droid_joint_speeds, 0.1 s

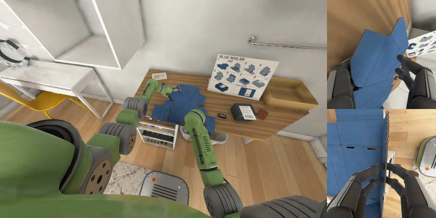R joints -24 -38 80 62 24 -104 -127, 481 -91 44, 34 1 -94, -94 -3 -35, 0, tips 18 -1 145, 18 14 146, -18 12 146, -18 -3 146. L joints 4 46 17 12 77 -72 112, 750 33 51, 39 -69 -61, 29 -53 79, 70, tips 18 43 147, 18 -43 147, -18 -43 147, -18 42 147. Torso joints 704. Base. Camera 105 -31 725, 57 17 -81, 24 -97 -3

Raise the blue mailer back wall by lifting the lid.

[0.00, 0.00, 0.00, 0.00, 0.00, 0.00, 0.00, 0.99, 0.000, 0.000, 0.000, 0.000, 0.000, 0.000, 0.000, 0.013, 0.007, 0.000, -0.011, 0.005, 0.00, -0.01, 0.01, 0.00, 0.00, 0.00, 0.00, 0.45, 0.000, 0.000, 0.000, 0.000, 0.000, 0.000, 0.000, 0.000, 0.000, 0.000, 0.000, 0.000, 0.000, 0.000, 0.000, 0.00]
